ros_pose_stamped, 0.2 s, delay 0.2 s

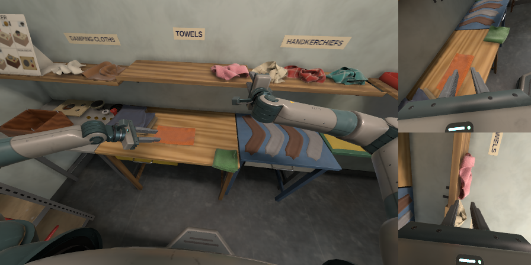R 738 -166 1203, 99 -1 -11, 11 0 99, 36. L 559 274 967, 55 -55 -63, -82 -52 -25, 39. Base. Camera 134 9 1486, 67 7 -74, 10 -100 0
right_pose: {position: {x: 0.7385, y: -0.1662, z: 1.2032}, orientation: {x: 0.528, y: 0.524, z: 0.470, w: 0.475}}
right_gripper: {position: 0.0356}
left_pose: {position: {x: 0.5589, y: 0.2739, z: 0.9669}, orientation: {x: 0.765, y: -0.479, z: 0.419, w: 0.100}}
left_gripper: {position: 0.0394}
base: {forward: 0.0000, left: 0.0000, turn_left: 0.000}

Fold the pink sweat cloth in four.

right_pose: {position: {x: 0.7766, y: -0.1582, z: 1.2074}, orientation: {x: 0.528, y: 0.524, z: 0.470, w: 0.475}}
right_gripper: {position: 0.0386}
left_pose: {position: {x: 0.5587, y: 0.2740, z: 0.9669}, orientation: {x: 0.765, y: -0.479, z: 0.419, w: 0.100}}
